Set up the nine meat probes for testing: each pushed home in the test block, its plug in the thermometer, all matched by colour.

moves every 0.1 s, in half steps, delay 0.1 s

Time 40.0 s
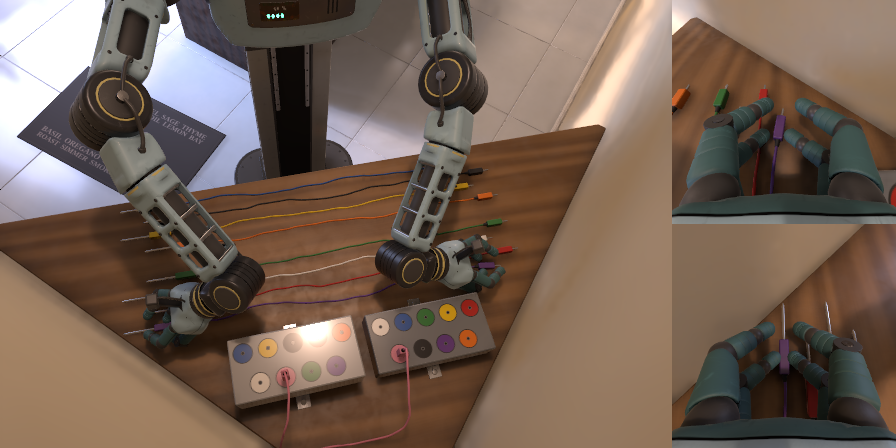C565 R435725299429570487482500598017t519483631i519517631m481511630r481489630e430648357 L587725330587547517519500402021t519519631i519482631m481474627r481510628e558661385

Lm500508503r500506502
Lr500501501
Lm500507500
Lr500499500
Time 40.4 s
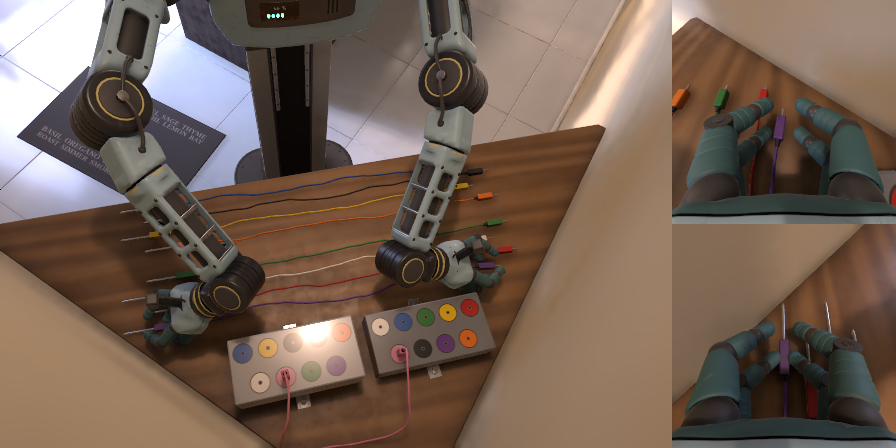C565 R435725299429570487482500598017t519483631i519517631m481511630r481489630e431648357 L587725330587547517519500402021t519519631i519482631m481479630r481519631e558661385

Lm500502500r500498500
Lr500498499
hold
L500498504500502500500r500500499
L499498506500508500500r500501500
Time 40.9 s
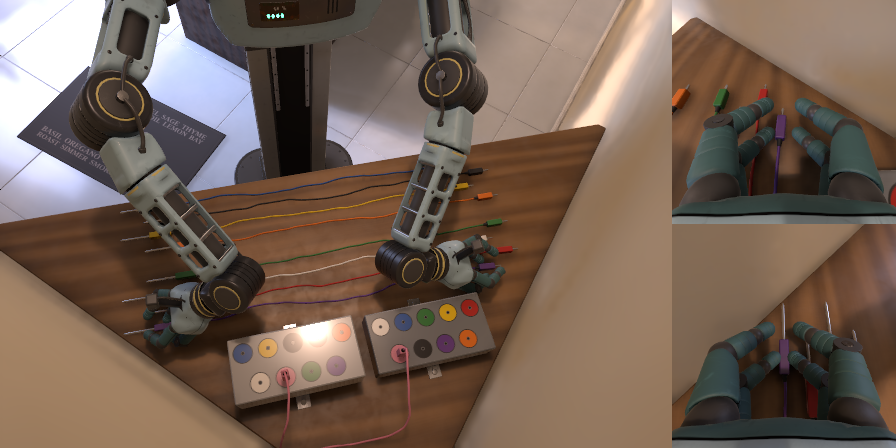C565 R435725299429570487482500598017t519483631i519517631m481511630r481489630e431648357 L587725330587547517519500402021t519519631i519482631m481482630r481517631e558661385

L497496510500514500500m500500501
L496496512498518499500
L494496513500518500500
L495498511
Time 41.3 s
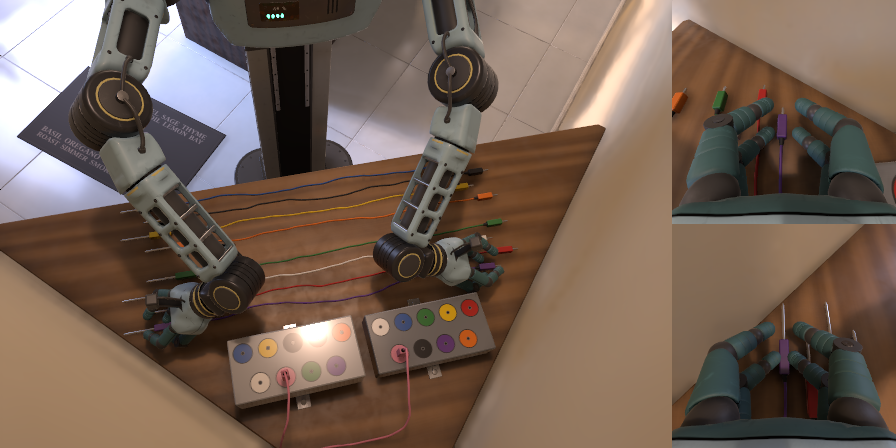C565 R435725299429570487482500598017t519483631i519517631m481511630r481489630e430648357 L587725330588547511513500401021t519519631i519482631m481482631r481518631e562658385

hold
hold
hold
Lm500507500r500492500
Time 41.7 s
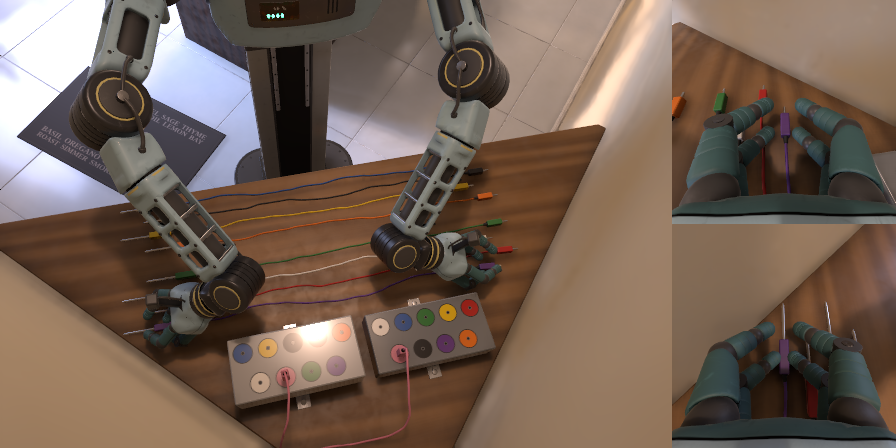C565 R435725299429570487482500598017t519483631i519517631m481511630r481489630e431648357 L586724331588547507508500400021t519519631i519482631m481482631r481518631e565655385

Lm500522491r500479491
Lm500521491r500479491
Lm500521489r500479489
hold
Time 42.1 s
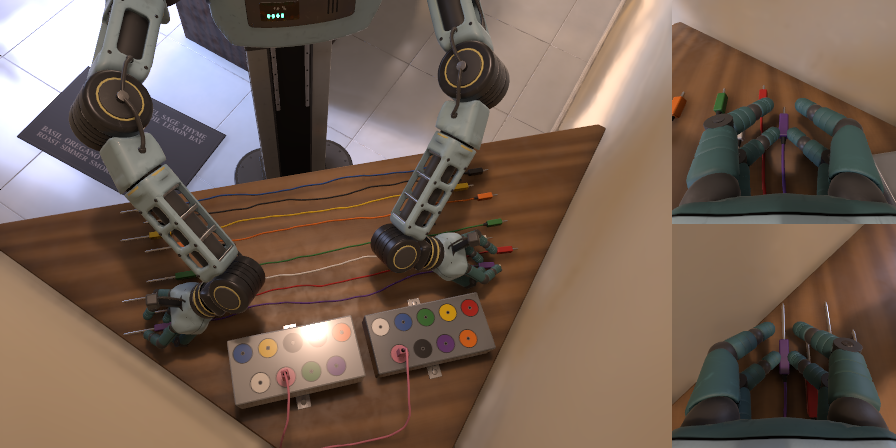C565 R435725299429570487482500598017t519483631i519517631m481511630r481489630e431648357 L586724331588547507508501400021t519519631i519482631m481488630r481511629e565655385

hold
Lr500480489
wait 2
R503482504496504494500 L499482502493496505500
R507464504491510487500 L496462500487490512500
R511440505487516478500 L491438500480482517500
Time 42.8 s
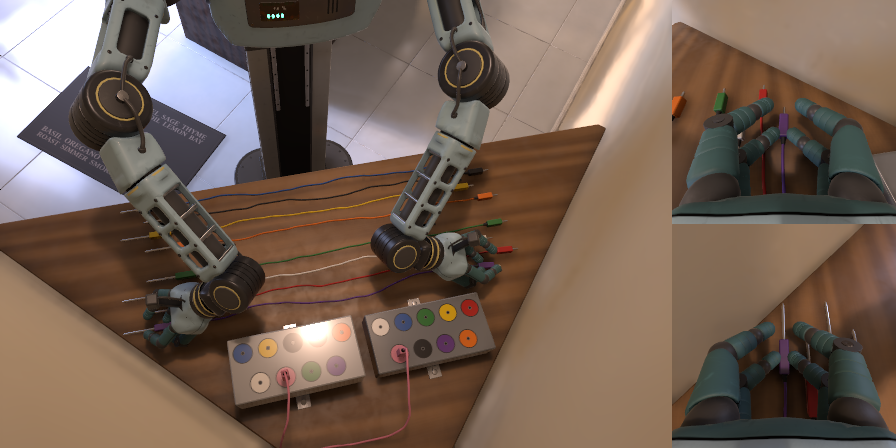C565 R435725299430570487482500598017t519483631i519517631m481511630r481489630e430648357 L586724331588547507508500400021t519519631i519482631m481488630r481511629e565655385

R514426507485520472500 L486424497476476521500
R517416506482524469500 L485416499472472524500
R517414506481526466500 L486414497470470525500
R520416505481526466500 L487414498470470525500
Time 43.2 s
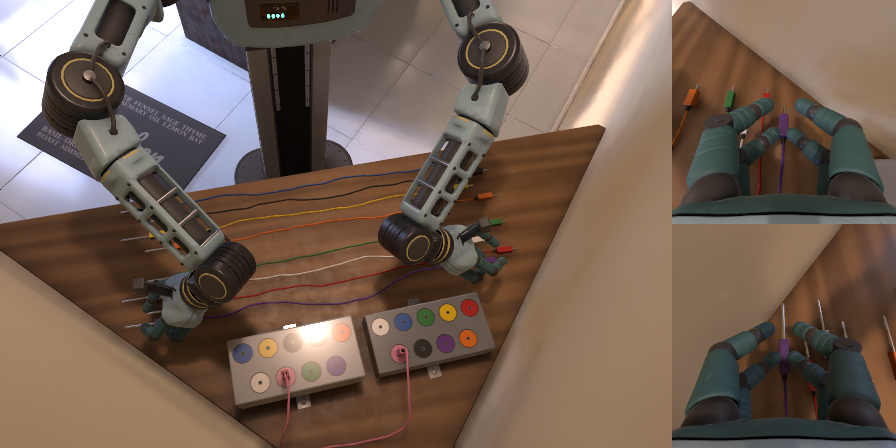C565 R438714299439578487493511599017t519483631i519517631m481511630r481489630e423640358 L584713330581558510521489403021t519519631i519482631m481488630r481511629e571646386

R524418505481526466500 L490418497471472526500
R530422506483526467500 L497428496470472528500
R538428505484526465500 L506436496470472528500
R542432505482524464500 L513444496469470527500
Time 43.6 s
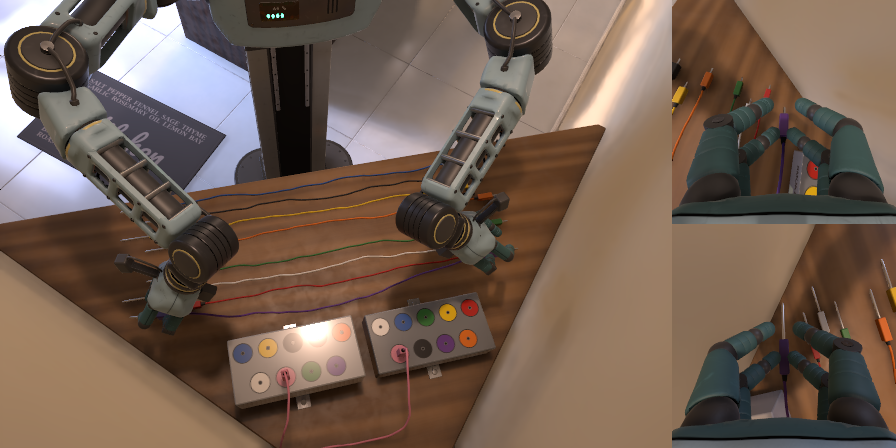C565 R442700300454588486512521597018t519483631i519517631m481511630r481489630e415633361 L581700329569572511539477411021t519519631i519482631m481488630r481511629e578637389

R547436505481524466500 L518448496470470525500
R549438504481526466500 L519452498471470526500
R549440504481526466500 L519452498471472526500
R549438504482526464500 L519454498471472526500
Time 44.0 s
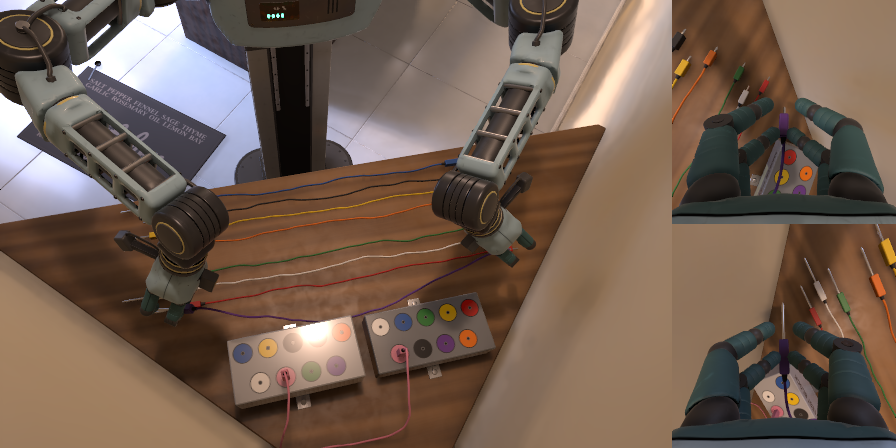C565 R450689300470594482530528591018t519483631i519517631m481511630r481489630e411630363 L584691328555583508558470424021t519519631i519482631m481488630r481511629e585632393

R549440504482526464500 L518454496470472525500
R552440504481524466500e494480508 L517454497469470527500
R552440504481524466500 L518454496469470527500
R554440504481524466500 L516454495469470527500
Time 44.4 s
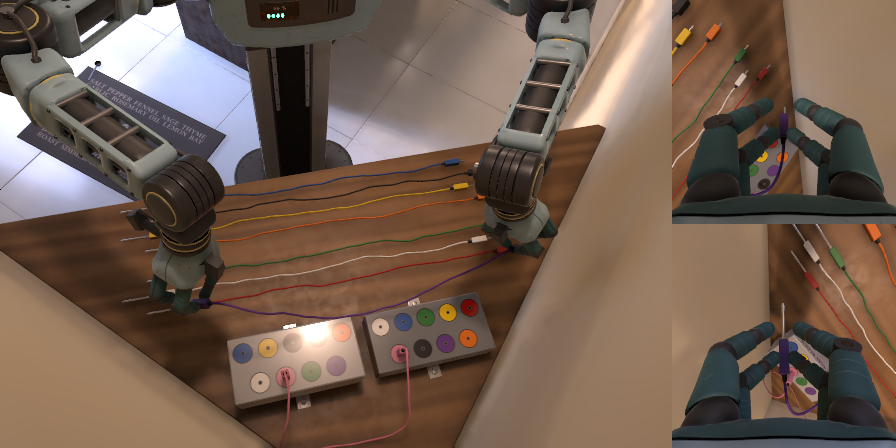C565 R459679300486596474550529582018t519483631i519517631m481511630r481489630e408627365 L586683327540592501574468441021t519519631i519482631m481488630r481511629e592630399

R552440504482526464500 L514456494471472526500
R550446498482524464500 L510458489471472526500
R546454494483522467500 L504464487473474522500
R530470493488516479500 L502476487480482517500
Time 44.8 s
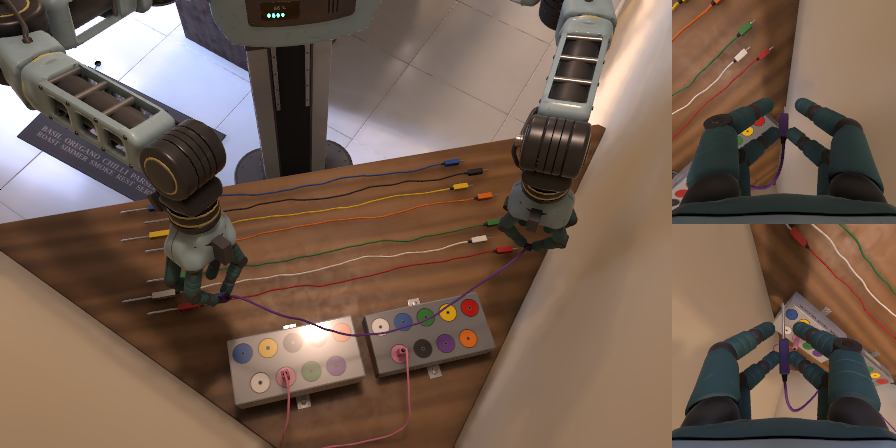C565 R468669300501594465566526570018t519483631i519517631m481511630r481489630e407624366 L588676325526596490587472460021t519519631i519482631m481488630r481511629e598628404

hold
L500496500
hold
hold
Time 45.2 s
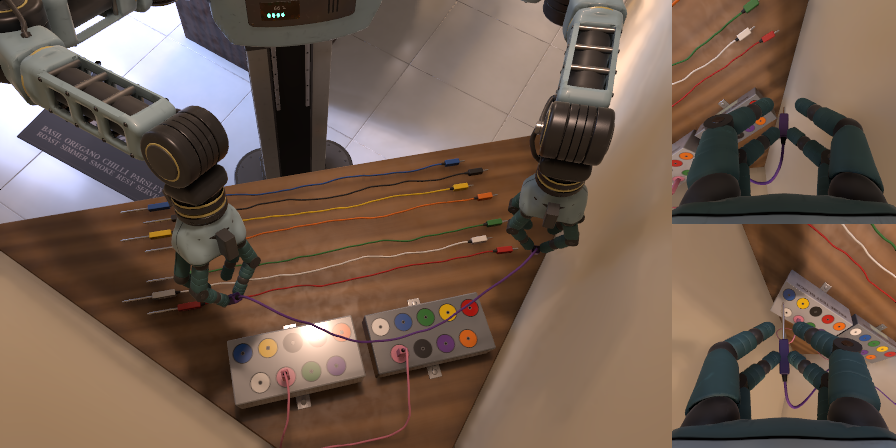C565 R472666298507591460574523564018t519483631i519517631m481511630r481489630e407624366 L589673323519597484592476469021t519519631i519482631m481488630r481511629e599628406

hold
hold
hold
L497500501
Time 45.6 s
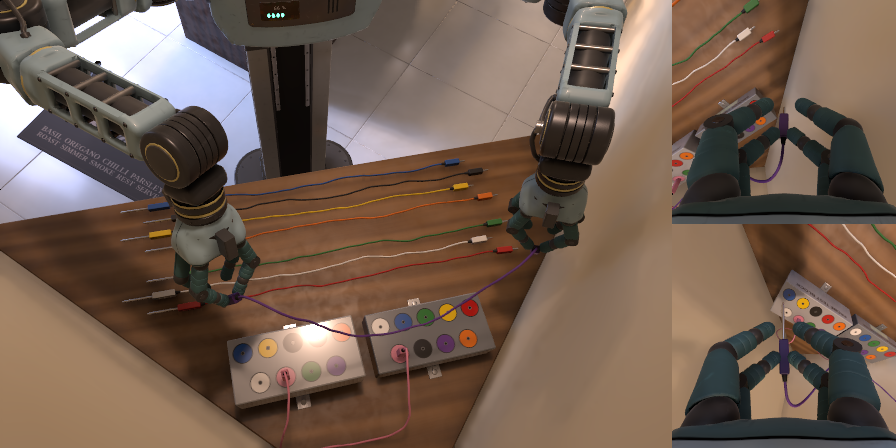C565 R472666298507591460573523564018t519483631i519517631m481511630r481489630e407624366 L589673323520597484592476469021t519519631i519482631m481488630r481511629e599628406

hold
hold
L498498504
R498498504
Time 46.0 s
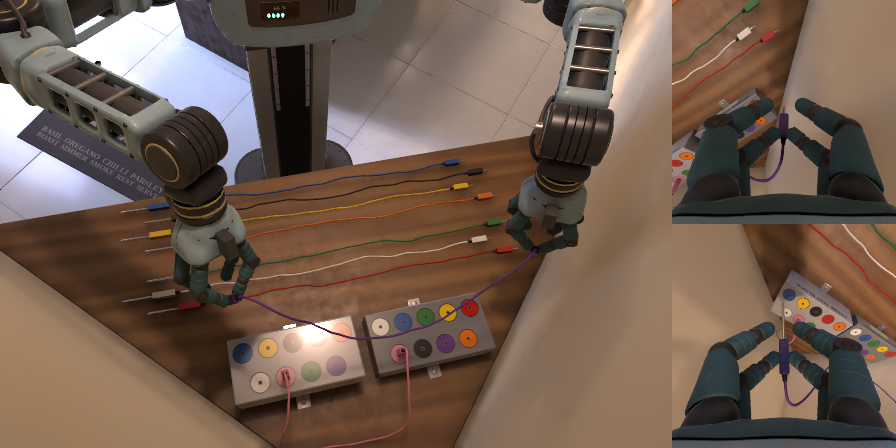C565 R472666298507591460573523564018t519483631i519517631m481511630r481489630e407624366 L588673323520597484592476469021t519519631i519482631m481488630r481511629e599628406

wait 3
R511496487494506490500 L490498484493492505500
R522494469489512481500 L482496464485486513500
R534498450487518473500 L470498440477478520500
R538500438484522470500 L462500425473476522500
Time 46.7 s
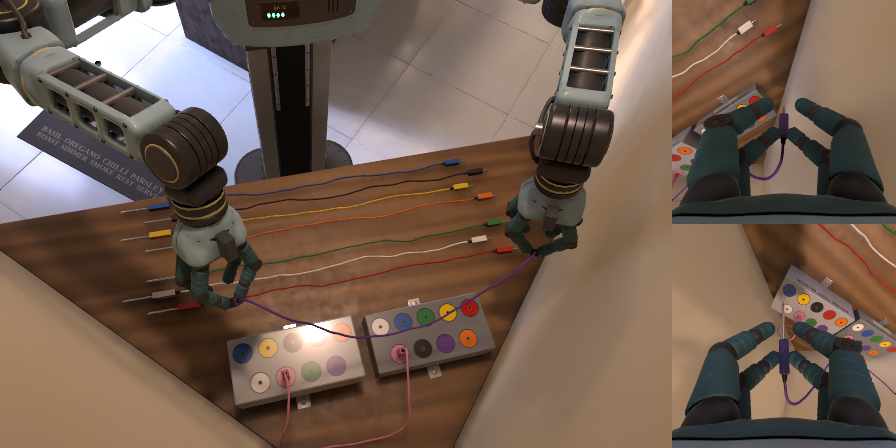C565 R474665296510590457576521561018t519483631i519517631m481511630r481489630e407624366 L587673321518597481594478473021t519519631i519482631m481488630r481511629e598629405

R539504430482524469500 L455504415472474524500
R541504427480524468500 L453504411470474523500
R548506426480524468500 L450506408470472525500
R560506429480522468500 L449506410470474523500
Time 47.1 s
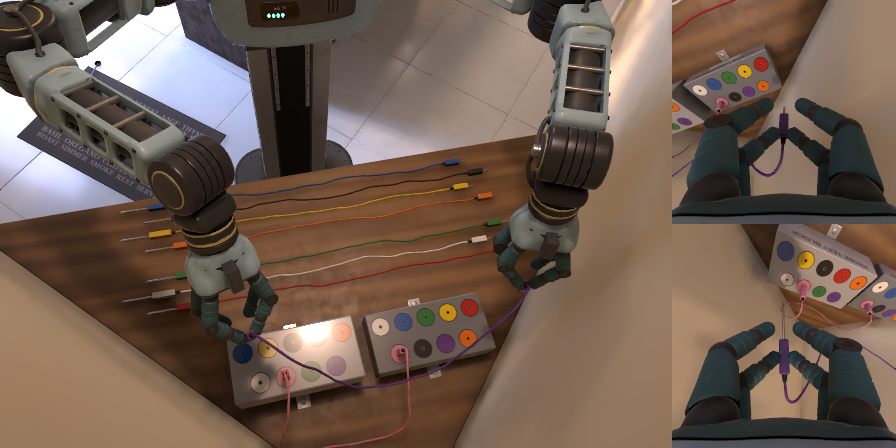C565 R480666285518583448586512549018t519483631i519517631m481511630r481489630e412627363 L580673307508595469599488490021t519519631i519482631m481488630r481511629e592631399

R583508445485518472500 L454510419475478519500
R607512464488514479500e593512479 L457514434479484514500
R624510488491510487500 L456534449487488509500
R625506509493508492500 L453550470490492506500
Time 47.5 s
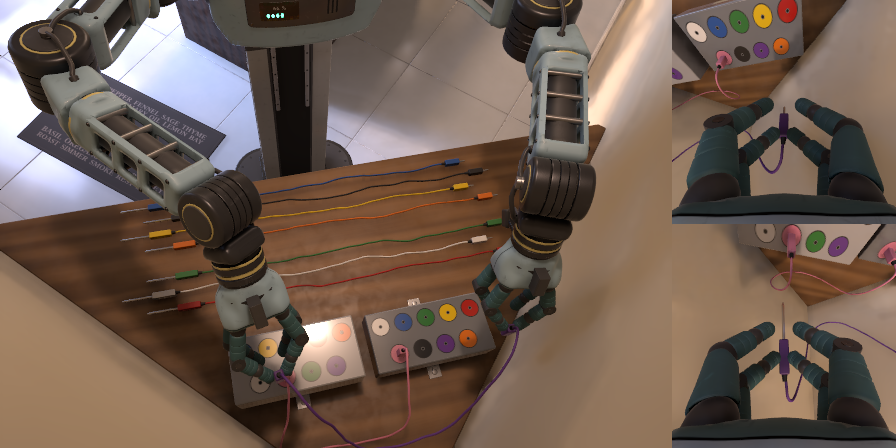C565 R493667274524575439592501538018t519483631i519517631m481511630r481489630e423630359 L572675292502590457600500504021t519519631i519482631m481488630r481511629e583634392

R595500547496508496500 L448554510494492504500
R560498577497508496500 L448550550497492501500
R523524583496508498500 L460556567497492501500
R503556566498506499500 L472566560500494500500
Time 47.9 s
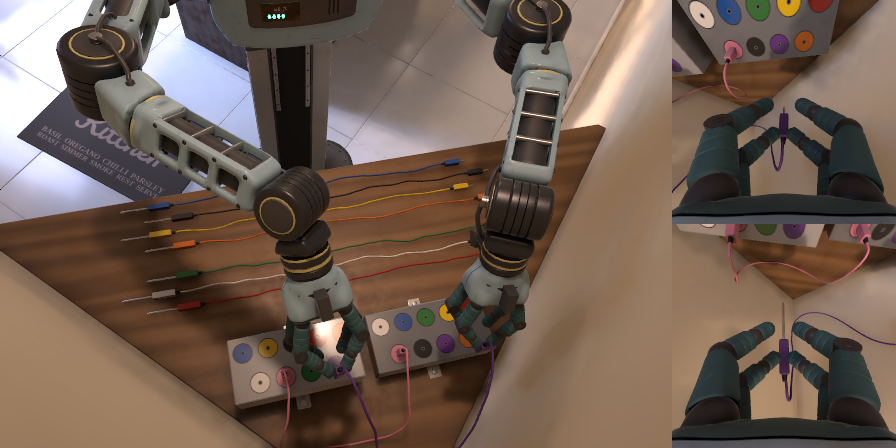C565 R511668278524572435594499534018t519483631i519517631m481511630r481489630e434629359 L564684290502588453600503509021t519519631i519482631m481488630r481511629e582637391

R496584536500504500500 L486580533500496500500
R497592510e504534493 L495582511502498501500
R499586497e510532494 L501576498
R499570497 L501562498
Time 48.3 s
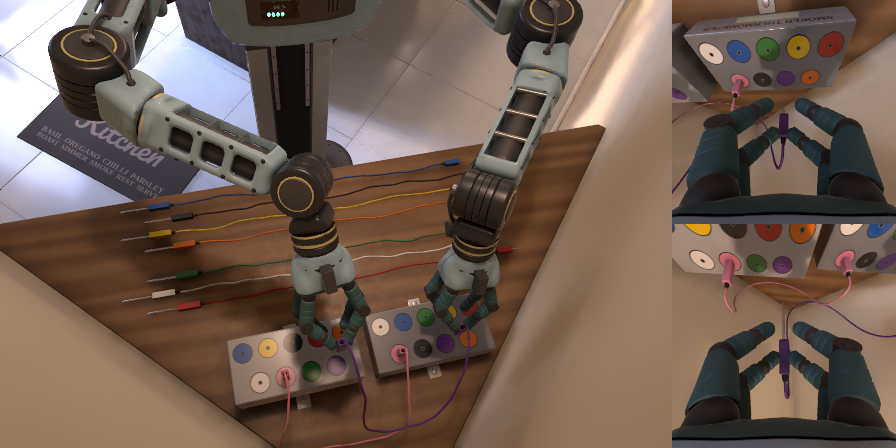C565 R511679286522572434595499531018t519483631i519517631m481511630r481489630e431632358 L560696297504588453599503512021t519519631i519482631m481488630r481511629e588641394

R500550500 L502546501
R498536504 L498532504
R499522502 L499518502
R499514502 L499510502
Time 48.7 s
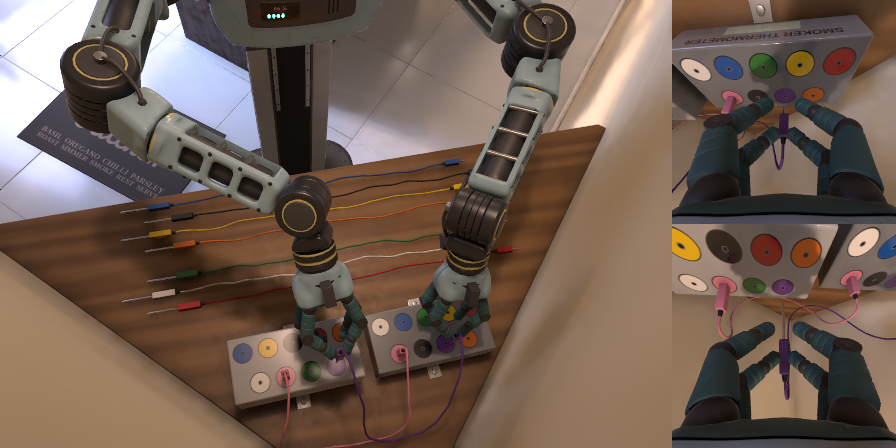C565 R511690285522572434595499531018t519483631i519517631m481511630r481489630e433636357 L561705297503588453599503512021t519519631i519482631m481488630r481511629e587645393

L499504502
hold
hold
hold
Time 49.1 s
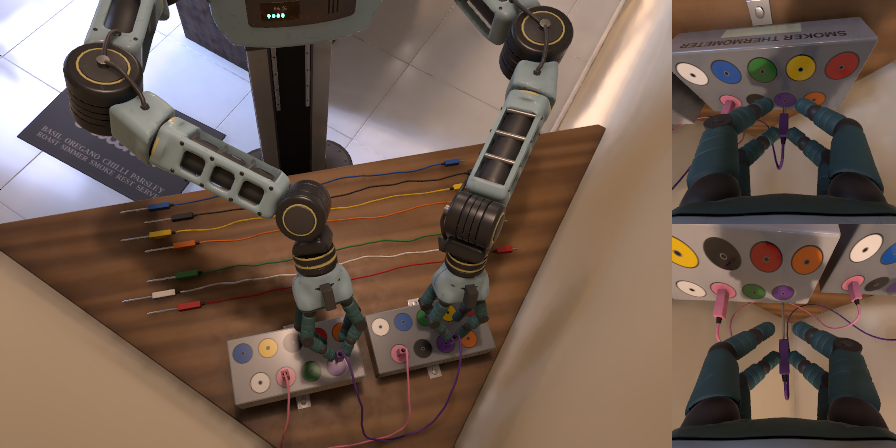C565 R511692285522572434595499531018t519483631i519517631m481511630r481489630e433637357 L561707296503588453599503512021t519519631i519482631m481488630r481511629e587646393

hold
R499508502 L499504502
R499520502 L499512502
R498524504 L499516502499498497500
R498522504 L499516502
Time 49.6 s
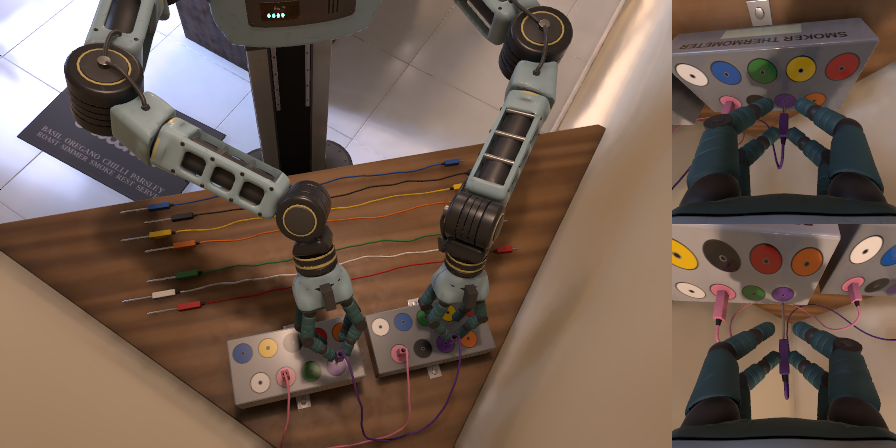C565 R511693285522572434595499531018t519483631i519517631m481511630r481489630e433638357 L561708296503588453599503512021t519519631i519482631m481488630r481511629e587647393

R498518504 L499512502
R498518504 L498510504500500500500
R499520502 L500510504
R499524502 L500510504
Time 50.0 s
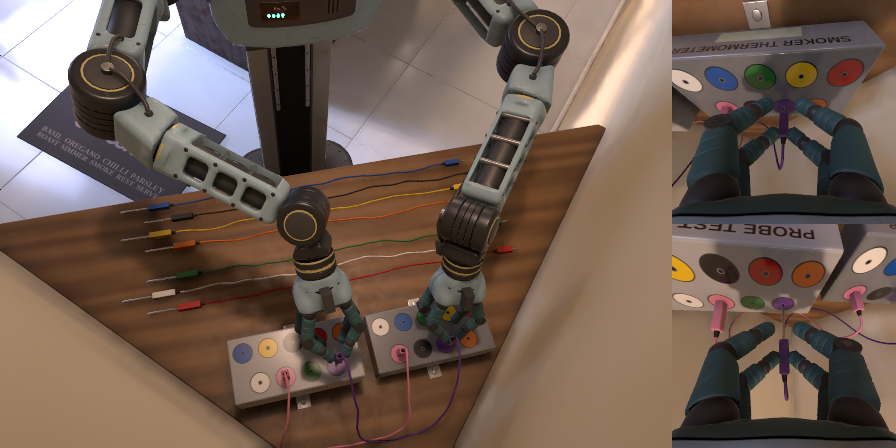C565 R511697285522572434595499531018t519483631i519517631m481511630r481489630e433639357 L561710296504588453599502513021t519519631i519482631m481488630r481511629e586648393

R499528502 L501510503
R499530502 L499512502
R499526502 L499512502
R499520502 L501512503
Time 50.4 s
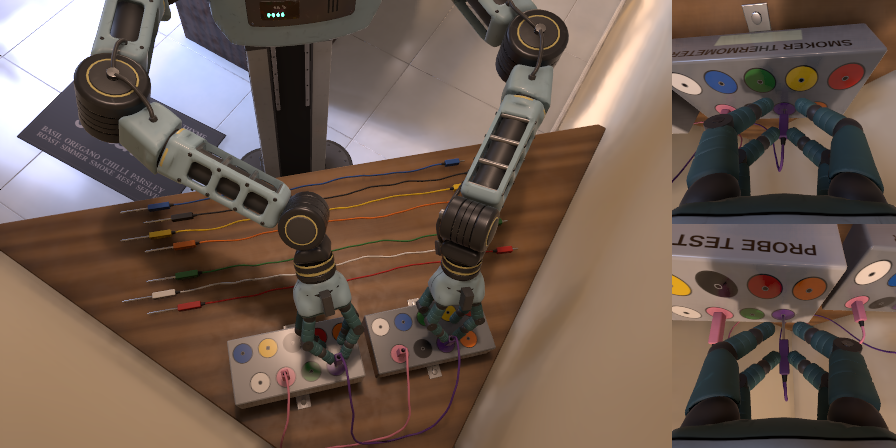C565 R511701285522572434595499531018t519483631i519517631m481511630r481489630e434642357 L561711296504588453599502513021t519519631i519482631m481488630r481510629e586648393

R497516501 L502508501
hold
hold
hold
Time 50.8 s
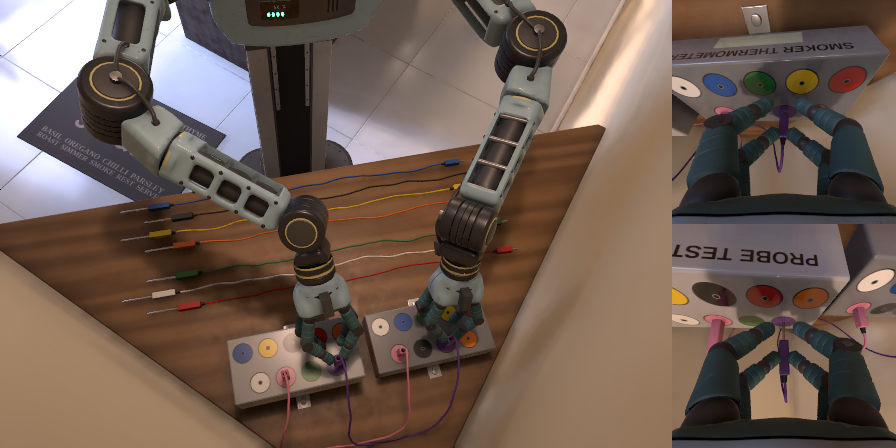C565 R511703285522572434595499531018t519483631i519517631m481511630r481489630e434643357 L561712296504588452599502513021t519519631i519482631m481488630r481510629e586649393

R499504502m500489495r500511495 L502504501m500511495r500490495
R499502502m500499500r500499500 L502502501m500501500r500501500
R499500502t500498500i500502500m500502500r500498500 L500500500t500502500i500498500m500498500r500502500
R499498502t500495500i500505500m500504500r500496500 L500498500i500497500m500497500r500503500
Rt500496500m500504500r500497500
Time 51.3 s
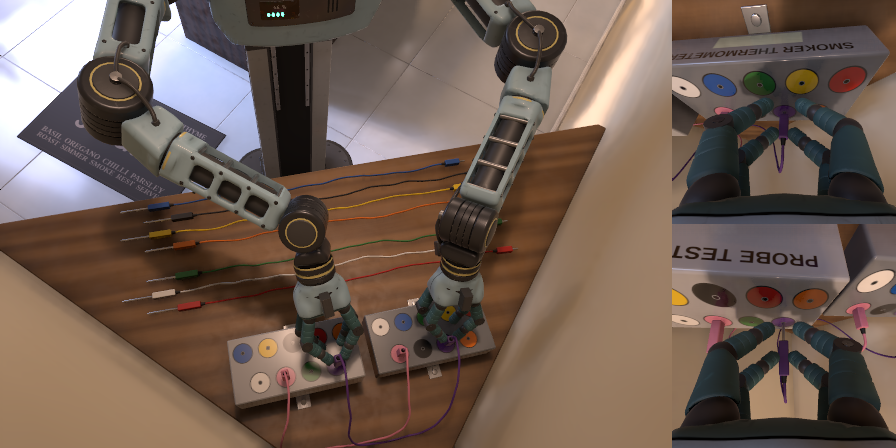C565 R511704285522572434595499531018t519483631i519517631m481512630r481487630e434643357 L561712296504588453599502513022t519519631i519481631m481487630r481512629e586649393

R499494502i500503500 L500492504r500501500
R498486504m500505500r500496500e504492500 L498484504499500497500m500496500r500504501
R499478502r500496501e506484501 L497476501500500496500m500495501r500505502
R500472500m500504501r500496501e506482501 L498478499r500506502
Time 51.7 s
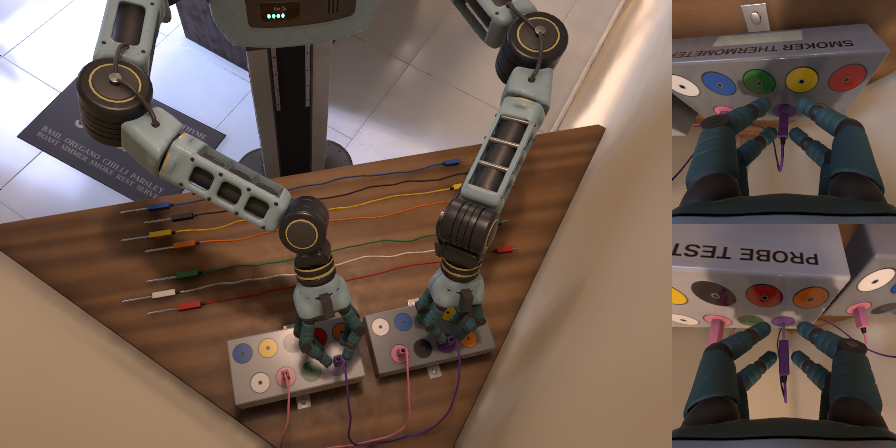C565 R511703285522572434595499531026t519479631i519521631m481517630r481484630e434643357 L561711296504588453599502513026t519521631i519479631m481484630r481514629e586648393

R501472498499500502500e506490501 Lm500497501
R499472497e504494500
R500472500499502502500m500501500r500499500e504490502 Lr500502500
R499478502r500499500 Lm500499500
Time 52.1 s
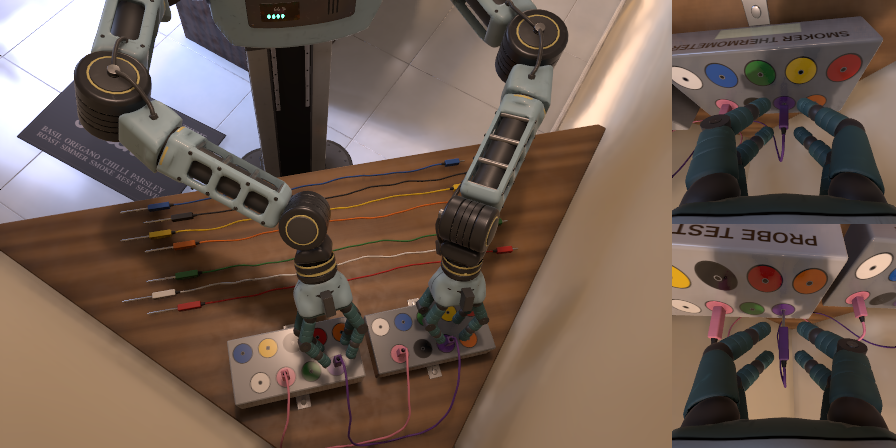C565 R512699284522572434595500531026t519479631i519521631m481520631r481480631e434640357 L561709296506588453599500513026t519521631i519479631m481480631r481520631e585647392

hold
R499496502
hold
hold
Rt500505500i500494500m500495500r500505500 Lt500495500i500505500m500505500r500495500
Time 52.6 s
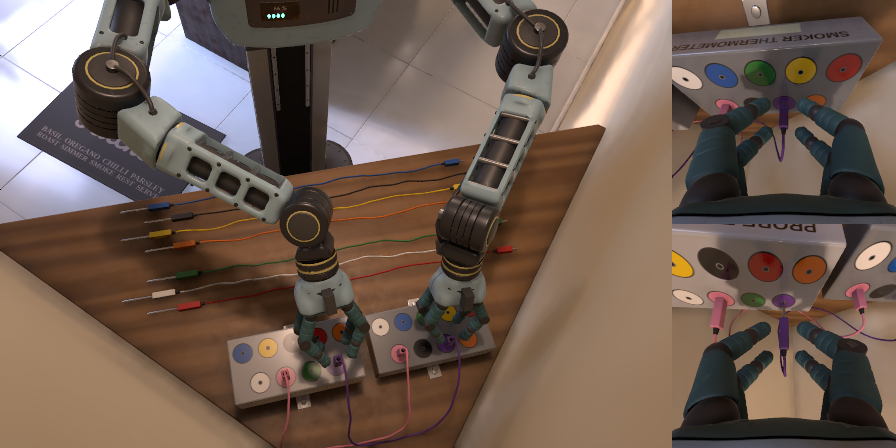C565 R512696284521572434595500530026t519479631i519521631m481521631r481479631e435639357 L561709296506588453599500513026t519521631i519479631m481479631r481521631e585647392

hold
Rt500506500i500494500m500495500r500505500 Lt500495500i500505500m500505500
Rt500506500i500494500m500495500r500505500 Lt500495500i500505500m500505500r500495500
Rt500506500i500494500m500495500r500505500 Lt500495500i500505500m500505500r500495500
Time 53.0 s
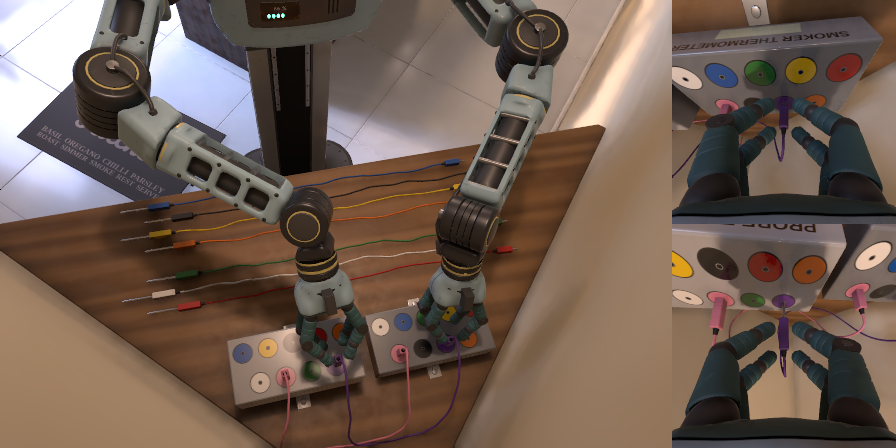C565 R512696284521572434595500530015t519485631i519516631m481516631r481484631e435639357 L561709296506588453599500513016t519516631i519483631m481484631r481516631e585647392

Rt500506500i500494500m500495500r500505500 Lt500495500i500505500m500505500
Rt500506500i500494500m500495500r500505500 Lt500495500i500505500m500505500r500495500
Rt500506500i500494500m500495500r500505500 Lt500495500i500505500m500505500r500495500
Rt500505500i500494500m500495500r500505500 Lt500495500i500505500m500505500r500495500
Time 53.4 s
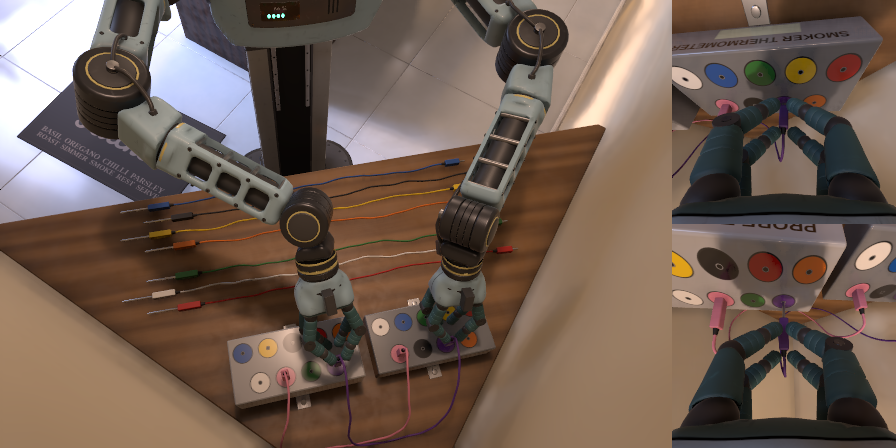C565 R512696284521572434595500530000t519492631i519509631m481510631r481490631e435639357 L561709296506588453599500513004t519509631i519489631m481490631r481511631e585647392

Rt500505500i500494500m500497500r500501500 Lt500496500i500505500m500503500r500495500
Rt500506499i500493499m500500499 Lt500498499i500504498m500504498r500496498
Rt500505498i500493497m500494498r500507498 Lt500491496i500513494m500515494r500486494
Rt500511494i500483491m500484493r500517493 Lt500485492i500523487m500525487r500476487
Rt500518490i500473484m500474487r500526486 Lt500480489i500529482m500531481r500470482
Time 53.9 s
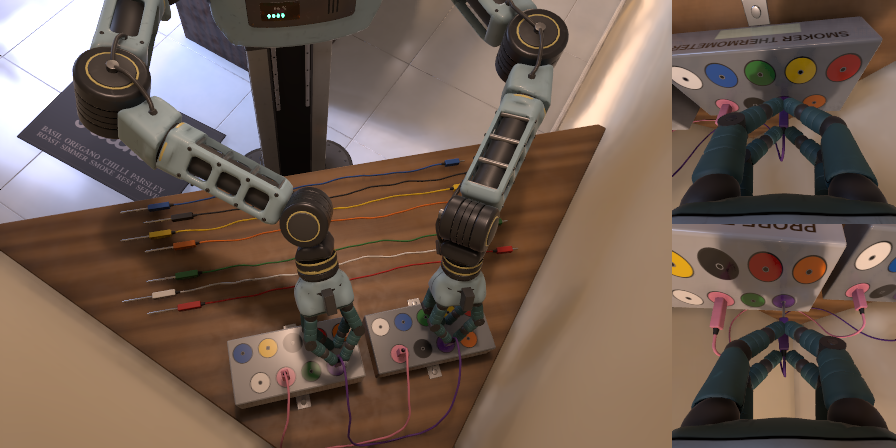C565 R512696284521572434595500530000t519495632i519507633m481509631r481491632e435639357 L561709296506588453599500513000t519505631i519493631m481491631r481509631e585647392

Rt500521487i500468478m500469481r500531480 Lr500470481
Rt500521487 Lt500482489i500528482
hold
Rt500522486i500466475m500467477r500534477 Lt500480487i500531478m500533477r500468478
R499506502t500524484i500463472m500465474r500536474 L499502502t500478486i500533476m500535474r500465475
R499516502m500464474 L497504501i500533475m500536474
R499526502t500524484i500463471r500536473 L497508501i500534475
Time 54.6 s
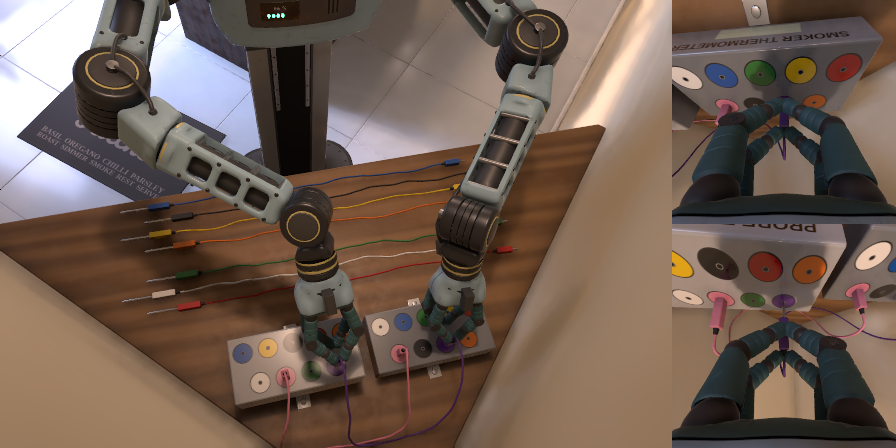C565 R512696284521572434595500530000t519497631i519506632m481508631r481492632e435639357 L561709296506588453599500513000t519504630i519494631m481493631r481508631e585647392

R499536502 L498514499501500498500
R498544499 L498520499
R499552497 L499526497
R500550496 L502530496
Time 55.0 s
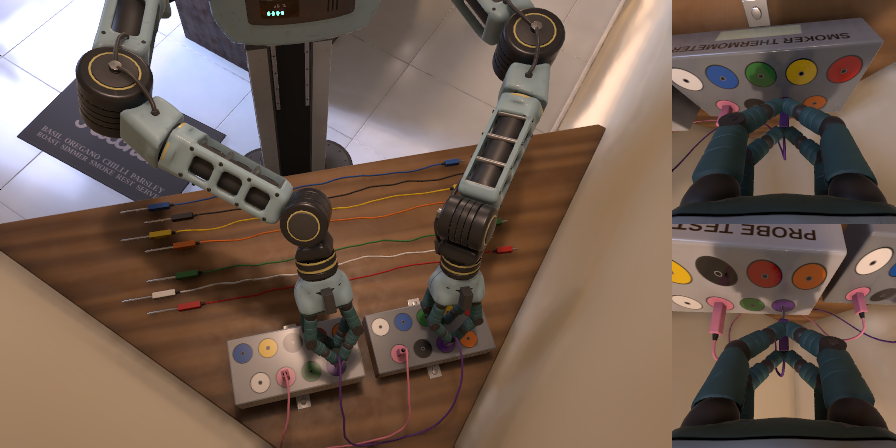C565 R512699285521571433595500530000t519497631i519506632m481508631r481492631e435641357 L560709296506588453599500513000t519504630i519494631m481493631r481508631e584648392

R502540496 L501532498r500465475
L501524498
hold
hold
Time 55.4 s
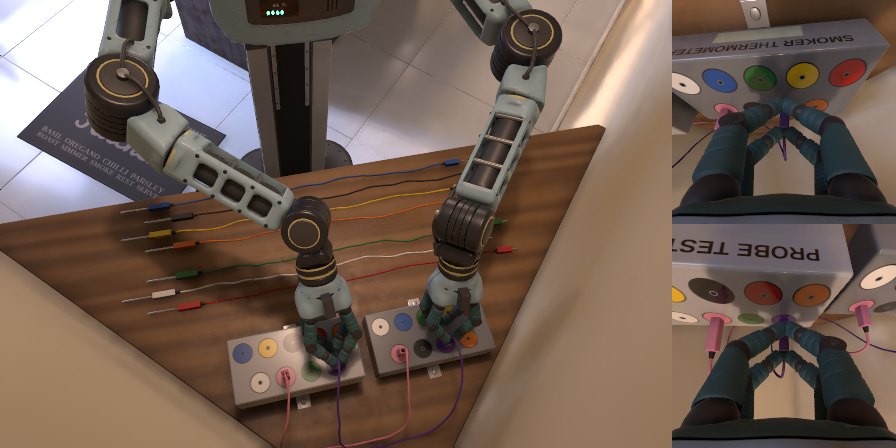C565 R512703284521571432595500530000t519497631i519506632m481508631r481492631e436643357 L560711296507587452599500513000t519504630i519494631m481493631r481508631e584649391

hold
hold
hold
hold
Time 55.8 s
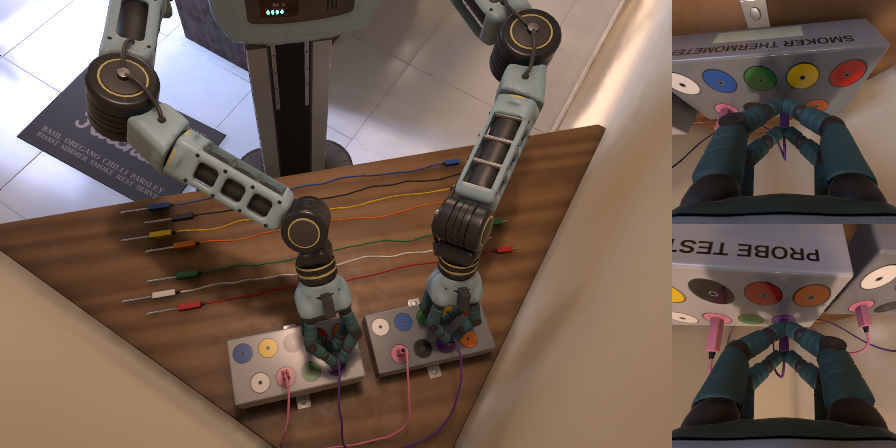C565 R512703284521570432595500530000t519497631i519506632m481507631r481492631e436644357 L560711296507587451599500513000t519504630i519494631m481493631r481508631e584649391

hold
R500514496 L502516496
R500506496t500519488i500469478m500470480r500531480 L502508496t500483490i500528481m500530480r500470481
R500502496t500502496i500488491m500489492r500512492 L502502496t500499497i500509493m500511492r500489493
R498496499t500486500i500509498m500508499r500492499 L501496498t500514500i500490499m500491499r500508499
R496486509504498502500t500483501i500515500m500513500r500487500 L499482506504500500500t500516501i500485501m500486500r500513500
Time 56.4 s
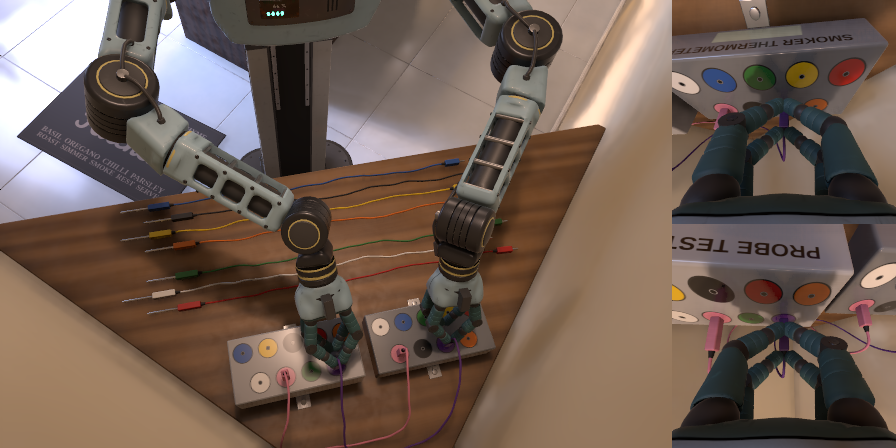C565 R512703284521571433595500530000t519494630i519506631m481508630r481492631e436643357 L561711296507588453599500513000t519506630i519494630m481492630r481508630e584649391

R490470524503496504500i500515501m500515501r500485501 L496464518505502498500m500485501r500515501
R483452543504494506500m500510501r500490501 L495440533506506496500m500490501r500510501
R476440557506492510500t500498500m500504500r500497500e466452505 L496428545508508493500m500497500r500503500
R461440561509488518500m500500501e460450509 L501424552517514488500i500498500e516452513
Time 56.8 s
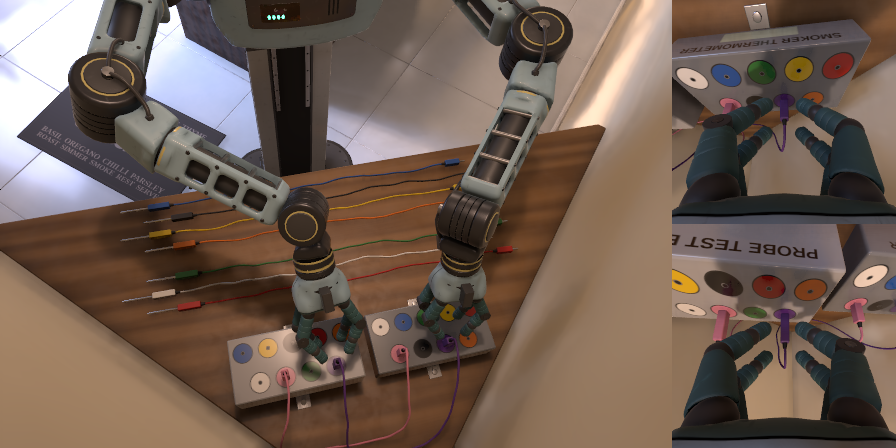C565 R510698288521573435595502532025t519479631i519520631m481522631r481478631e433640357 L560705298507589455599498511024t519520631i519480631m481478631r481522631e586646393

R447446556514482525500m500499500 L506430555524520483500m500501500r500499500
R437460545518476531500 L511446550530524479500
R432472533521474533500 L514462547533526479500
R431482526521474535500 L516474544533526479500
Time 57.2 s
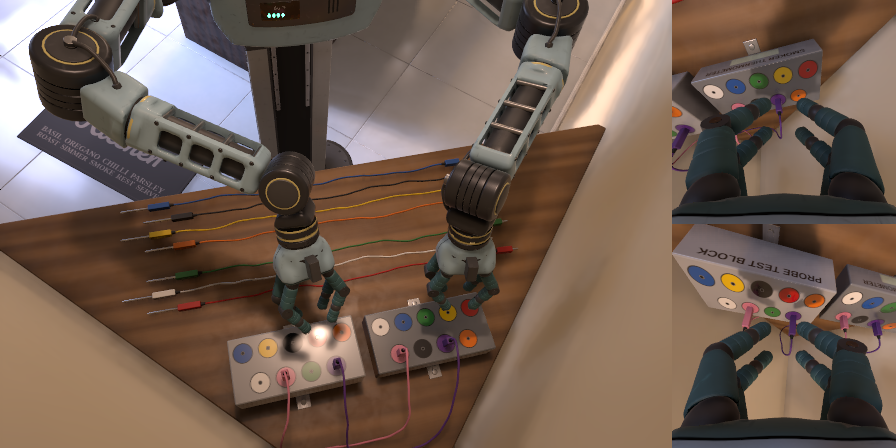C565 R502690297517580443590512542026t519479631i519521631m481521631r481479631e425632359 L562694307511593466599488499025t519521631i519479631m481479631r481521631e589638395

R431488521521474535500 L517478542534526477500
R433488522521474535500 L517480542534528477500
R434490521522474536500 L517480542534528477500
R432490520522474536500 L516480539533528479500
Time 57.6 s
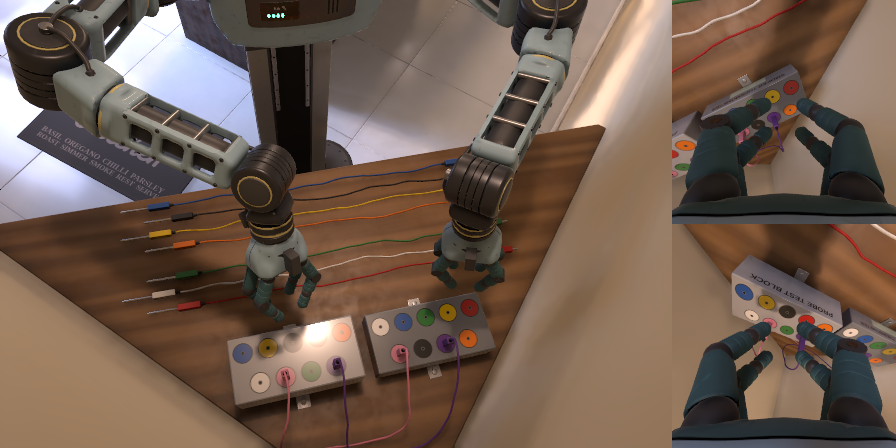C565 R490688301508589455579522558026t519479631i519521631m481521631r481479631e419629361 L565690314520596482595477480025t519521631i519479631m481479631r481521631e587634394

R433490518521474535500 L516482539534526477500
R435492519521474535500 L517484538532526476500
R435492519521474535500 L516484539532526476500
R435492519520474537500 L514486538531526478500
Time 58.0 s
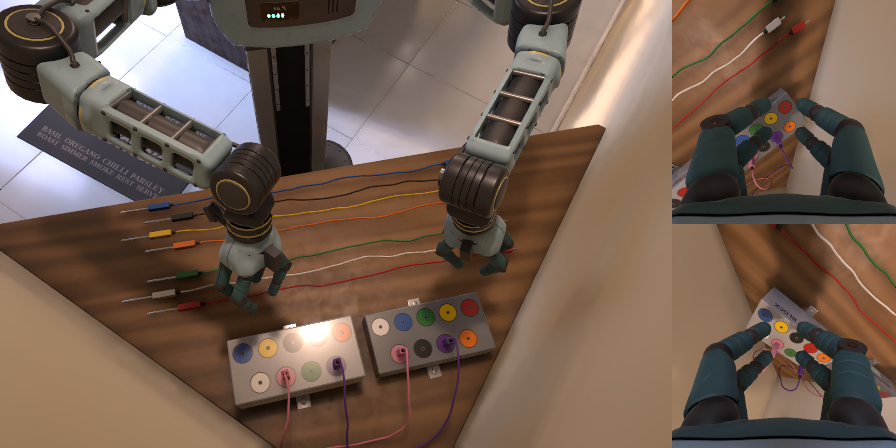C565 R479687304496594466563529572026t519479631i519521631m481521631r481479631e416627362 L568687320531595496587470461025t519521631i519479631m481479631r481521631e584632393

R437494518520474537500 L517488538531526478500
R439500519521474535500 L515492537531526478500
R440506517521474535500e506492501 L515498537534526477500
R440514517521474535500 L513510536534526477500
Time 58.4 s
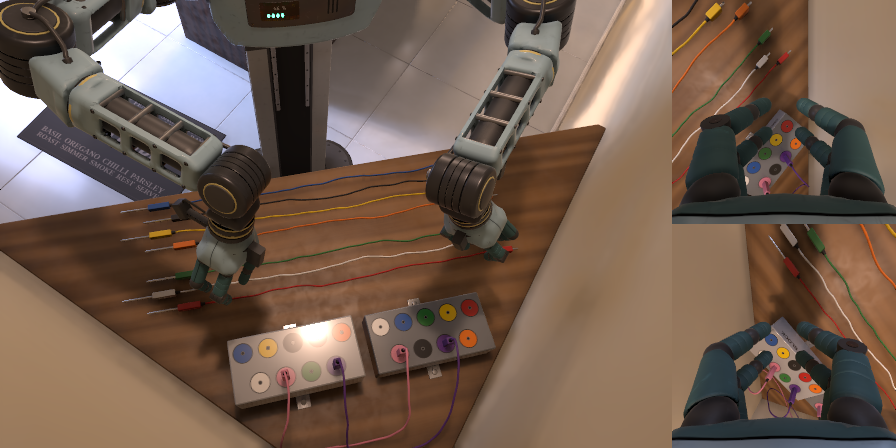C565 R468686307481595476545531584026t519479631i519521631m481521631r481479631e415626363 L571685327544590507575468442025t519521631i519479631m481479631r481521631e582630392

R443522516521474535500 L512518535534526477500
R445530517520474537500 L513528533531526478500
R447536516520474537500 L513534533531526478500
R449540517519474534500 L511540532531528478500e477504488
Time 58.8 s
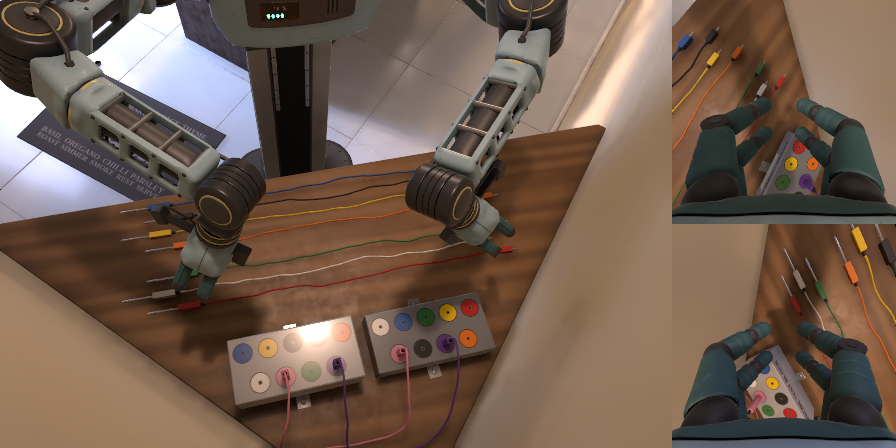C565 R458690310465592483525527593026t519479631i519521631m481521631r481479631e415625363 L574689332557581516560472426025t519521631i519479631m481479631r481521631e579631390

R449540517519474534500 L511542532531528478500e473502487
R449540517519474534500 L511542532531526478500
R447542516521474535500 L511544532531526478500
R450544515521474535500 L511548532531526478500
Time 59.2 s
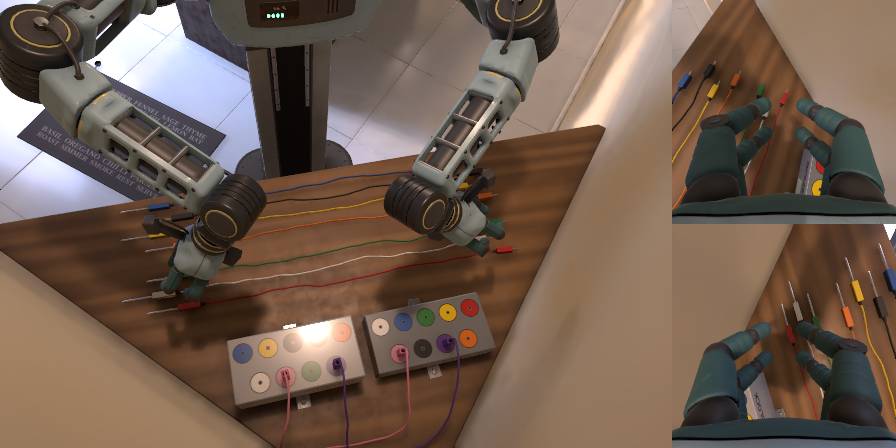C565 R449697312449585486506519598026t519479631i519521631m481521631r481479631e416627362 L576695337570569519544479413025t519521631i519479631m481479631r481521631e576632389

R448548514519474534500 L513552531531526478500
R449556512518476531500 L518560531531526478500
R448564510515478528500 L521568529528524480500
R454568506512484521500 L526570524523518485500
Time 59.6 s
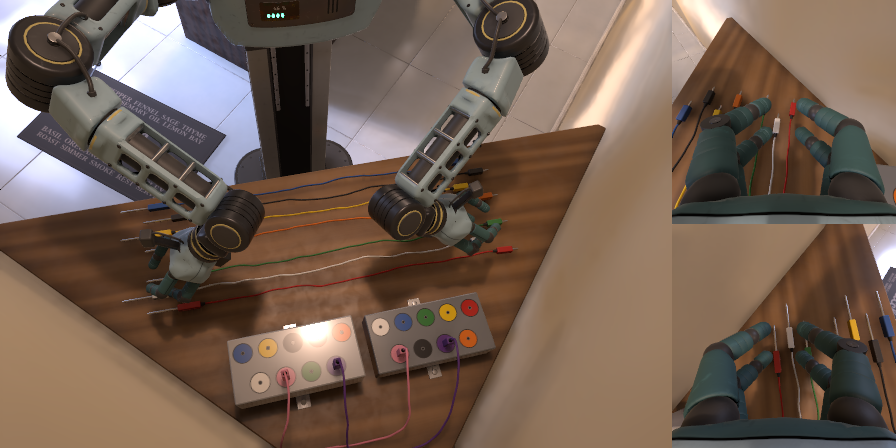C565 R439706314436576487488507599026t519479631i519521631m481521631r481479631e417630361 L579705342582555519528492404025t519521631i519479631m481479631r481521631e573636387

R463562502508488515500 L528566516514512489500
R473550500504492509500e501538494 L523552512510508494500e502542496
R480536499502496505500e497534496 L519538507
R488522501501498503500e496526498 L513522506
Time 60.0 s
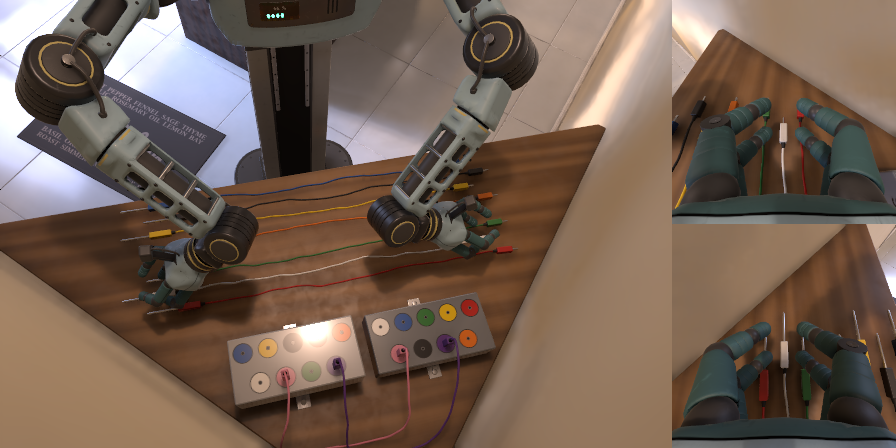C565 R433716314430570486481500598026t519479631i519521631m481521631r481479631e418636359 L583715345586547517520499402025t519521631i519479631m481479631r481521631e572644386

R493512501 L507512504
L503506504
L501502503
R501500503
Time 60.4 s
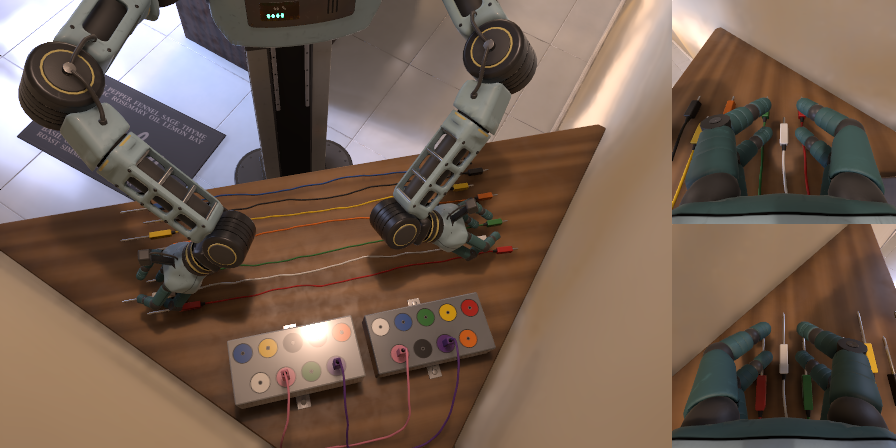C565 R432718314430570486480500598026t519479631i519521631m481521631r481479631e417639359 L584718345586547517520500402025t519521631i519479631m481479631r481521631e573646386

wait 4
R502498501 L503498504
hold
hold
R501498503
